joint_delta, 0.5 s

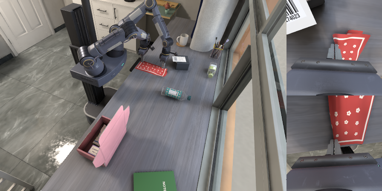R joints -43 74 27 79 -46 63 90, 298 218 19, 0 -11 -99, 1 -99 11, 2. L joints 17 45 18 96 -38 46 23, 497 217 19, 0 -11 -99, 0 -99 11, 2. Torso joints 477. Base. Camera 759 -885 891, -24 62 -75, 91 40 4

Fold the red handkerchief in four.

R500501500500500500500514 L502500500500501501498514 B500500500
